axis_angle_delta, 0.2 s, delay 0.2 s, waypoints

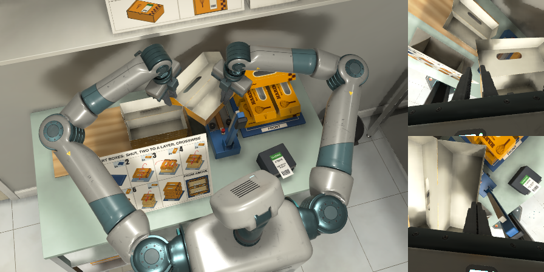R 574 -114 380, 8 5 -100, -80 -59 -10, 1. L 597 76 423, 12 -15 -98, 68 -71 19, 22. Base. Camera -165 203 1578, 45 -15 -88, -26 -97 3

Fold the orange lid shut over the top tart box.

right position: 0.0 0.1 0.1; rotation: -0.24 -0.74 -0.63 0.3; gripper: 0.0
left position: -1.3 2.0 -4.6; rotation: -0.79 -0.61 -0.12 16.8; gripper: 2.2
base: 0.0 0.0 0.0
